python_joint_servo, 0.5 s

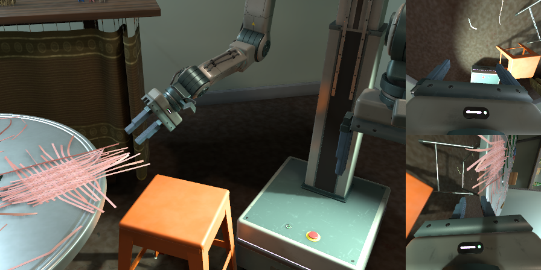R joints -4 7 96 -29 -43 -47, 580 -367 732, 75 -39 -53, 47 -24 85, 36. L joints 48 0 67 0 -115 0, 724 240 921, 0 0 -100, 0 -100 0, 110. Torso joints 757. Camera 1253 270 1264, -73 -46 -51, -54 84 0
right.servo_j([-0.071, 0.119, 1.683, -0.503, -0.756, -0.815])
right.gripper.move(0.036)
left.servo_j([0.835, 0.000, 1.174, -0.001, -2.008, 0.000])
left.gripper.move(0.110)
torso.move(0.757)

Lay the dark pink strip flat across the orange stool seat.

right.servo_j([0.035, 0.163, 1.567, -0.443, -0.741, -0.841])
left.servo_j([0.835, 0.000, 1.176, -0.001, -2.009, 0.000])
